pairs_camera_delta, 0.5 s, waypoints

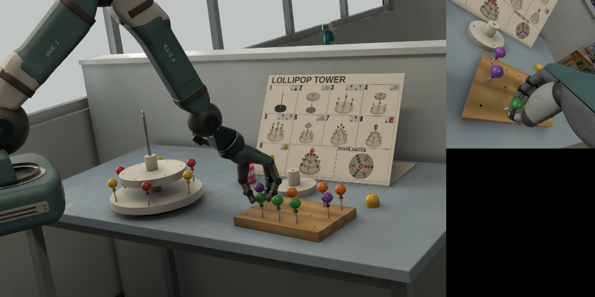R 84 109 1569, 12 96 26, 92 -21 34, 19, tips 15 29 124, 21 64 125, 4 63 125. Base. Camera 598, -13 -96 -26

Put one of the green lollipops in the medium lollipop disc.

position x=-19 y=-59 z=+0 rotation rx=-0.2 ry=-2.0 rz=-0.6 grip=-15 thumb thumb_x=+0 thumb_y=+4 thumb_z=-1 index index_x=+0 index_y=-3 index_z=-1 middle middle_x=+0 middle_y=-3 middle_z=-1 | base forward=+0 left=+0 turn_left=+0.0
